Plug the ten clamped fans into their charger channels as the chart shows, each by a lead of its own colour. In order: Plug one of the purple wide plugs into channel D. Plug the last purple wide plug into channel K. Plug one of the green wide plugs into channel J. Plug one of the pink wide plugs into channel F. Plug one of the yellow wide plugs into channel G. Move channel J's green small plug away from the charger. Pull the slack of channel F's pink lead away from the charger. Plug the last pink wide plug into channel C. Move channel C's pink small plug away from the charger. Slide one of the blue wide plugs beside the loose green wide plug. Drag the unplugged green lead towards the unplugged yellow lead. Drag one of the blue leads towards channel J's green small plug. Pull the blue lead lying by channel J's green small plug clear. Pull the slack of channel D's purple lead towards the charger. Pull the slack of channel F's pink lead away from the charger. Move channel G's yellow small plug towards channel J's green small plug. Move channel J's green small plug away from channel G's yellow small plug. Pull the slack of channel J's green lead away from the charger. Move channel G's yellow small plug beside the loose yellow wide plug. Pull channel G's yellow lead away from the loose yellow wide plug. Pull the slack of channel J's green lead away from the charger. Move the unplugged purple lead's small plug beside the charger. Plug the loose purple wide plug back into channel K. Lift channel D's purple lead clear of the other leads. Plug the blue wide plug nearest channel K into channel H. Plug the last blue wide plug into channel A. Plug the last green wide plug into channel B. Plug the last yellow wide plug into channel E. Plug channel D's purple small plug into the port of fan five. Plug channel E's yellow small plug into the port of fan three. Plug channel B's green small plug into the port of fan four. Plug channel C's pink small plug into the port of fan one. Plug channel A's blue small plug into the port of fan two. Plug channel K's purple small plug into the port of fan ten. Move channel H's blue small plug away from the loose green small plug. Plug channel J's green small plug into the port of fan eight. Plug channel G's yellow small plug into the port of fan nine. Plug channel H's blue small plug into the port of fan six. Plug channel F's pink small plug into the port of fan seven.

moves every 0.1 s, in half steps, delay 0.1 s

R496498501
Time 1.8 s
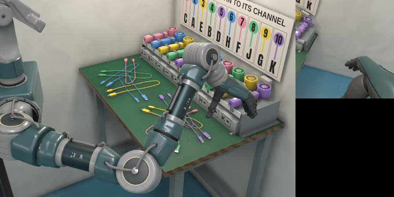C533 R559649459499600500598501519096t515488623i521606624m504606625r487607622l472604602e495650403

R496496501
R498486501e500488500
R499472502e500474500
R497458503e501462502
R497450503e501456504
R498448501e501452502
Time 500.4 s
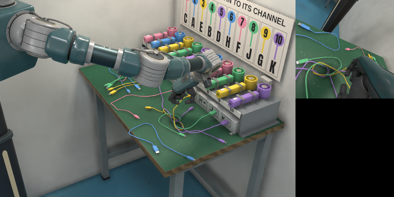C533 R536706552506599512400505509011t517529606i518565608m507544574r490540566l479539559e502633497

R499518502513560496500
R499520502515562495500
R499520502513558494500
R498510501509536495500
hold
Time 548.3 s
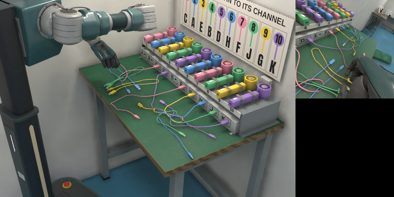C533 R460697618517597518570501428011t517529606i518565608m506544574r490540566l479539560e497627588

Re506516498
R498500499e504514499
Re502510499
R498502499
hold
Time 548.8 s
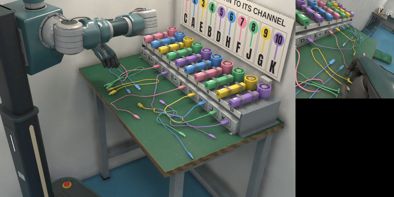C533 R460697618517597518570501428011t517529606i518565608m506544574r490540566l479539560e498631588

hold
R514506498490478507500e510458493
R530512497479456515500
R541512496474444518500e515406481
R538514495472444519500e513420479
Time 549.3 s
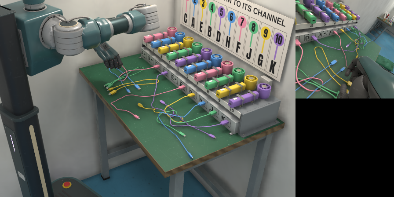C533 R462699618510599513579500439011t517529606i518565608m506544574r490540566l479539560e500625586

R539510497471444515500e515448474
R536516495471446513500e520484471
R539516497469446509500
R539518497467444508500e514504479
R540524494466446504500
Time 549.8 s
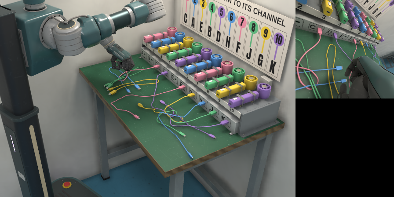C533 R472703616495599489599503484011t517529606i518565608m506544574r490540566l479539560e503613580

R539532490465446502500
R541536490464448498500
R541540490463448495500
R541540490462448491500
R537538491465450490500e497532509
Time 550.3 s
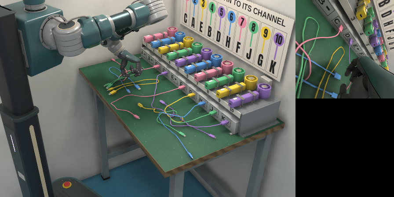C533 R484711613507590458595506529011t517529606i518565608m506544574r490540566l479539560e504615580

R523524493479468494500e505530496
R509510495e505518494
R499500498499498498500e500504500
Re500504500
hold
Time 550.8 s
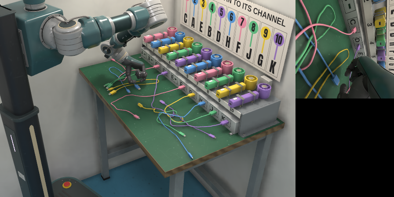C533 R490716611522582447586509550011t517529606i518565608m506544574r490540566l479539560e504620581

R496500501
R490514507501504498500
R481530512503506495500
R482532510503504495500
R490524503
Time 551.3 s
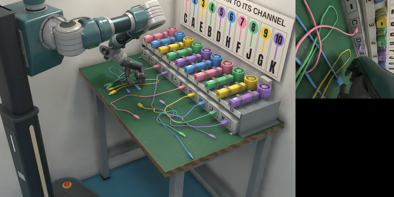C533 R489719612523582447588507548011t517529606i518565608m506544574r490540566l479539560e502623583

R498518499
R500514500
R498508501
Ri499502501
Ri499502502
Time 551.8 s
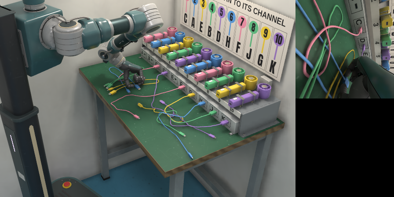C533 R488723613524582448588505547010t517529606i518564606m506544574r490540566l479539560e501626585

hold
Rt500503500i500500502
Rt500505500i500497501
hold
Rt500503500i500497501
Rt500499500i500499501
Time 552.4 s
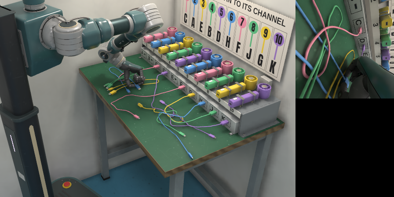C533 R488722613524582448588504547005t517533606i518562607m506544574r490540566l479539560e501626585

Rt501505497i501494498m500500499r500500499l500500499
Rt502513493i503487494m500500497r500500497l500500497
Rt503519489i504482490l501500497
Rt502518490m500500497r500500497
Ri503482490m500500497r500500497l501501498
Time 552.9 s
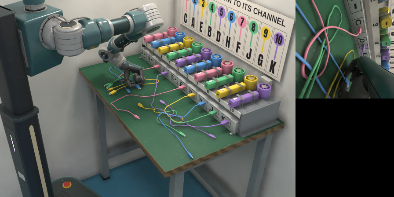C533 R488723613524582448588504547003t518534606i518562606m506544571r491540563l479539557e501626585

Rt502518489m500500497l500500498
R494500495i504481490m500500497r500500497l500500498
R494492494t502518489m500500497r500500497l500500498
R500484485
R509478474i504482490m500500497r499501498l500501498
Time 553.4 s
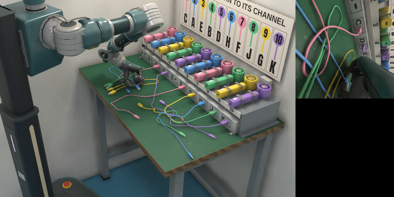C533 R488722612524582448588505548003t519534606i518561608m506544566r491540559l479540554e501626585

R514478464t501514492i503486492m500500497r499501498l500501498
R517480459t500509495i502490495r500501498l500501498
R519480459m500501498r500501498
R520484456l500501499
R520484456r499502499e527492452
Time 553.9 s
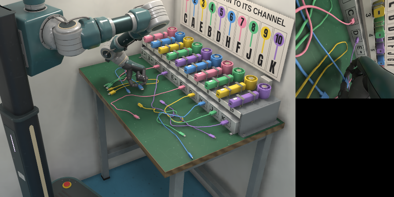C533 R493717603523582448588505548004t518534606i518561608m506544562r490541556l478541551e506620577

R520486456e531504443
R520486454e530500441
R518486457e522494449
R511490474e514490469
hold
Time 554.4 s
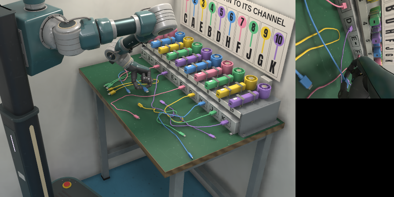C533 R498713592523582448588505548004t518534606i518561608m506545562r490543556l478542551e513619564

R498498501
hold
R498500499
R499498502500496500500
R504486520500476500500e506492486
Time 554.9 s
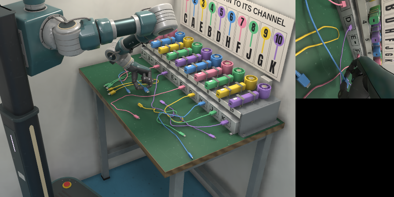C533 R498713592523582447588505548004t518534606i518561608m506545562r490543556l478542551e513619563

R510472539500452500500e510490470
R515466550502440499500t501510495e517490451
R514466552502438499500t501512493i502488493m500500501e518494442
R512466555502438499500t502514492i503486492e514494443
R505470559502438499500t502516491i503484491e512496448
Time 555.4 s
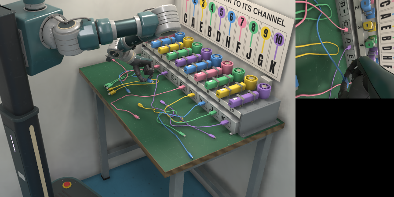C533 R503706603543582462559506580004t518534606i518561608m506545563r490543556l478542551e516617555

R496476570502438499500t502518489i503483489e508498464
R486484577502442499500t502520488i500482488e502500487
R481488583504444499500
R477490584504444499500e501512498
R477492582504446499500e505514494
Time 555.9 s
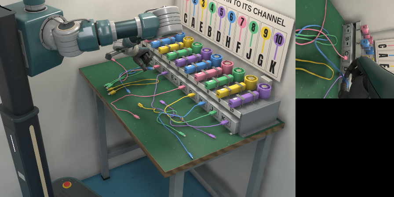C533 R501701623557582490512504599004t518534607i518561608m506545563r490543556l478542551e517615550

R478494580504448501500e502520499
R474500581502452501500e498512515
R468506581502458501500
R462514581502466501500
R461516579502470501500
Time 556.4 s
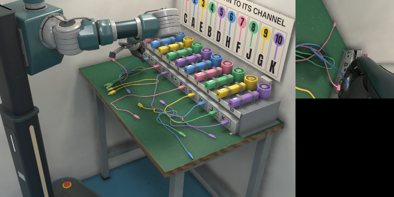C533 R495702644556582515471503596004t518534607i518561608m506545563r490543556l478542551e516618554

R461520577501474502500
R460520575501476502500
R460522575501476502500
R466524573500478500500
R476530566500484500500
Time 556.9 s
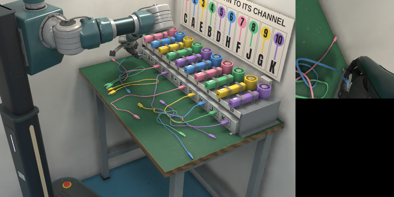C533 R485707665550582527450502587004t518534607i518561608m506545563r490543556l478542551e510621570

R490534557
R506534546502496501500
R514526538
R511512522
R502502508t503519488i504483489m500500499
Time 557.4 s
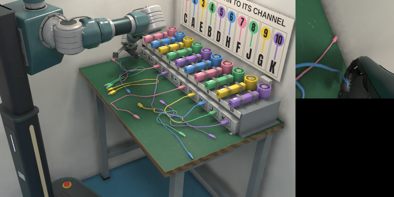C533 R486715678548583530445502583004t518534607i518561608m506545563r490543556l478542551e503626581

Rt502514491i503487492r500501499
Rt502510494i502491495m500501499l500500499
R500500500499500498500t501509495
R511500503497498497500
R521498506494494494500r500500501l500500501
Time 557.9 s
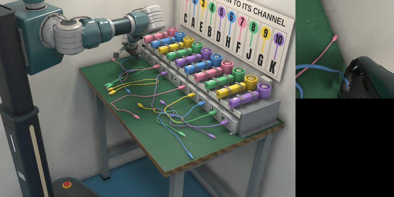C533 R486715678548582530445502583004t518534606i519560608m506546562r490543555l478542550e503626582

R521496508
R515496508
R509498503
R505498503
R502500501
